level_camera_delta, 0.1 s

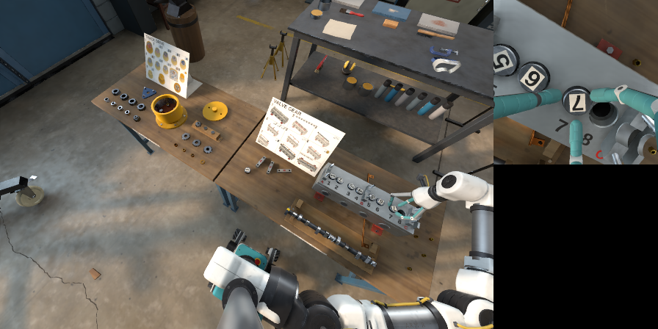R 677 853 201, 0 100 0, 84 0 -55, 37, tips 0 -25 199, 21 13 200, -21 13 200. Base. Camera 1014, -1 90 44, 100 1 0

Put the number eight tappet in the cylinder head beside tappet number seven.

R486443505500500500501t500499501i500500500m500500500
